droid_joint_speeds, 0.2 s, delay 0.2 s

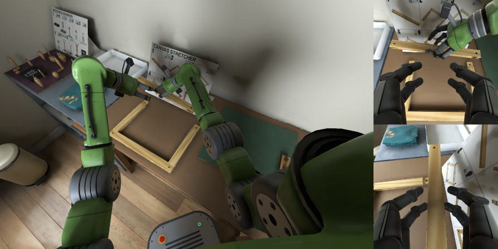R joints 1 14 65 22 48 -75 72, 748 -105 157, 59 40 -71, 56 -83 0, 46, tips 18 -31 147, 18 31 147, -18 23 146, -18 -23 146. L joints -10 11 64 52 62 -115 98, 650 -10 264, 41 -49 -77, -76 -64 0, 53, tips 18 35 146, 18 -35 146, -18 -34 146, -18 34 146. Torso joints 650. Base. Head -19 54. Camera 104 -24 727, 55 -19 -81, -32 -95 0

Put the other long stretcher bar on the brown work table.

[0.00, 0.02, -0.14, -0.01, -0.02, 0.15, -0.12, 0.64, 0.000, 0.000, 0.000, 0.000, 0.000, 0.000, 0.000, 0.000, 0.000, 0.000, 0.000, 0.000, 0.00, 0.00, 0.00, 0.00, 0.00, 0.00, 0.00, 0.58, 0.000, 0.000, 0.000, 0.000, 0.000, 0.000, 0.000, 0.000, 0.000, 0.000, 0.000, 0.000, 0.000, 0.000, 0.000, 0.00, 0.00, 0.00]
